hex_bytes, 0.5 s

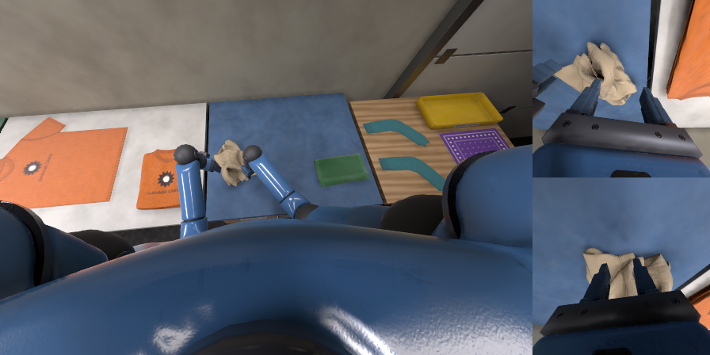R -73 827 371, -8 99 9, -72 0 -70, 42. L -257 743 360, 6 96 26, -97 0 24, 70. Base. Head -6 67. Camera 1725, 0 92 39, 100 0 0

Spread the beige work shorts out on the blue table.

7D2824A3B7E28C37378E0800800800800800800416800800800800800
